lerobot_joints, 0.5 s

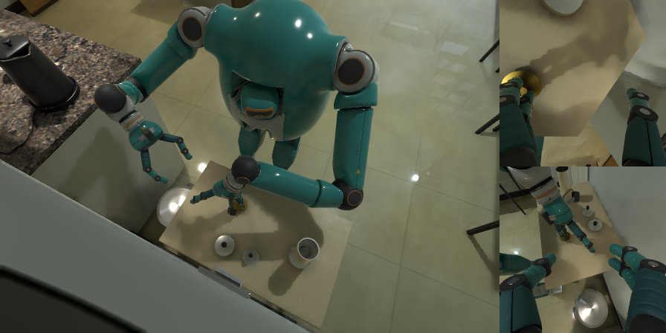R joints 41 45 -5 123 86 -88 71, 418 -122 209, 17 71 -69, 97 -25 -1, 79, tips 0 -49 145, 12 47 147, -12 47 146. L joints 54 31 -45 115 -130 88 15, 420 -6 59, 22 -37 -90, 48 -77 43, 126, tips 0 75 145, 12 -90 138, -12 -81 144. Torso joints 469. Base. Camera 623 227 835, -42 -22 -88, -44 90 -2
{"right_j1.pos": 40.6, "right_j2.pos": 45.4, "right_j3.pos": -4.8, "right_j4.pos": 122.8, "right_j5.pos": 86.4, "right_j6.pos": -88.3, "right_j7.pos": 70.5, "right_grip.pos": 62, "right_thumb_x.pos": 0.0, "right_thumb_y.pos": -48.7, "right_thumb_z.pos": 145.3, "right_index_x.pos": 11.5, "right_index_y.pos": 47.1, "right_index_z.pos": 146.8, "right_middle_x.pos": -11.5, "right_middle_y.pos": 47.1, "right_middle_z.pos": 146.5, "left_j1.pos": 54.3, "left_j2.pos": 31.2, "left_j3.pos": -45.4, "left_j4.pos": 115.3, "left_j5.pos": -130.0, "left_j6.pos": 87.7, "left_j7.pos": 15.5, "left_grip.pos": 100, "left_thumb_x.pos": 0.0, "left_thumb_y.pos": 75.2, "left_thumb_z.pos": 145.4, "left_index_x.pos": 11.5, "left_index_y.pos": -90.1, "left_index_z.pos": 138.2, "left_middle_x.pos": -11.5, "left_middle_y.pos": -80.8, "left_middle_z.pos": 143.8, "t1.pos": 468.7, "forward.pos": 0.0, "left.pos": 0.0, "turn_left.pos": 0.0}

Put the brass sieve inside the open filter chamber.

{"right_j1.pos": 40.4, "right_j2.pos": 45.4, "right_j3.pos": -4.9, "right_j4.pos": 122.7, "right_j5.pos": 86.3, "right_j6.pos": -88.3, "right_j7.pos": 70.4, "right_grip.pos": 63, "right_thumb_x.pos": 0.0, "right_thumb_y.pos": -48.9, "right_thumb_z.pos": 145.3, "right_index_x.pos": 11.5, "right_index_y.pos": 47.4, "right_index_z.pos": 146.8, "right_middle_x.pos": -11.5, "right_middle_y.pos": 47.9, "right_middle_z.pos": 146.4, "left_j1.pos": 56.4, "left_j2.pos": 39.0, "left_j3.pos": -35.2, "left_j4.pos": 119.3, "left_j5.pos": -118.5, "left_j6.pos": 93.2, "left_j7.pos": 12.4, "left_grip.pos": 100, "left_thumb_x.pos": 0.0, "left_thumb_y.pos": 75.2, "left_thumb_z.pos": 145.4, "left_index_x.pos": 11.5, "left_index_y.pos": -87.4, "left_index_z.pos": 139.8, "left_middle_x.pos": -11.5, "left_middle_y.pos": -83.4, "left_middle_z.pos": 142.5, "t1.pos": 469.2, "forward.pos": 0.0, "left.pos": 0.0, "turn_left.pos": 0.0}
